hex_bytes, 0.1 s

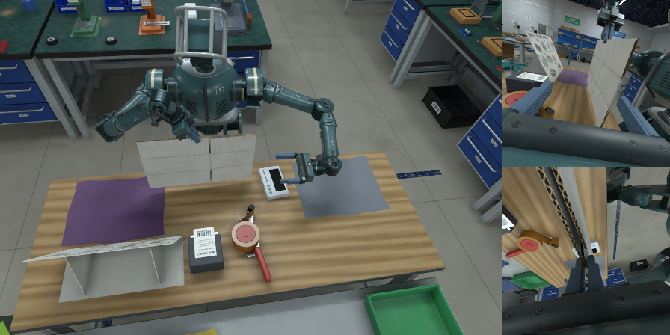R -154 857 796, 47 88 8, -17 0 99, 7. L 167 969 756, -100 0 -9, -9 0 100, 110. Base. Camera 1167, 4 79 61, 100 -5 0

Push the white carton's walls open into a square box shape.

7F774781881580182AF4C800800800800800800000800800800
